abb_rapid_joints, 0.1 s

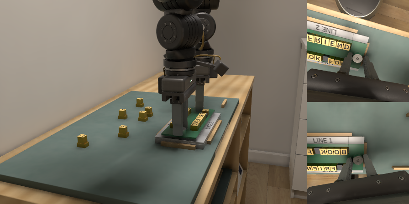R joints 104 4 -119 116 -59 1 2, 411 -59 57, 0 0 -100, 30 -95 0, 30. L joints 104 13 -121 124 -59 -3 22, 398 119 57, 0 0 -100, -9 100 0, 30. Torso joints 741. Base. Camera 165 732 307, 42 -86 -28, -90 -43 -3
T_ROB_R: MoveAbsJ [104.0,3.5,-119.4,116.0,-58.7,0.7,1.7], vmax, fine, tool0;
T_ROB_R: g_MoveTo 30.3;
T_ROB_L: MoveAbsJ [104.3,12.5,-121.1,124.1,-59.0,-3.1,22.2], vmax, fine, tool0;
T_ROB_L: g_MoveTo 30.3;
Set_torso [741.2];
Set_base [0.0,0.0,0.0];

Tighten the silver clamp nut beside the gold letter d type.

T_ROB_R: MoveAbsJ [105.7,2.8,-121.4,116.2,-56.2,1.2,-25.1], vmax, fine, tool0;
T_ROB_L: MoveAbsJ [103.8,12.9,-120.0,124.3,-60.1,-3.1,49.4], vmax, fine, tool0;
Set_torso [740.0];
